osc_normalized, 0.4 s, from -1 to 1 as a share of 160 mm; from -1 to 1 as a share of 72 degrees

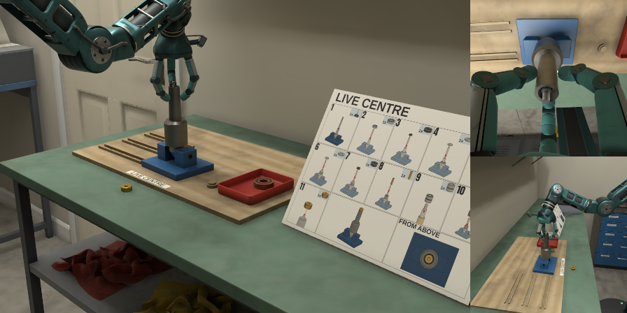R 627 41 206, 1 0 -100, -67 -74 0, 31, tips 0 -25 151, 20 11 152, -21 12 151. Camera -484 -966 552, 76 56 -32, 59 -80 -1

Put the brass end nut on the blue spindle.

[-0.002, -0.001, 0.025, 0.000, 0.000, 0.000, 0.42, 0.000, -0.005, 0.005, 0.007, 0.005, 0.004, -0.011, 0.004, 0.003]
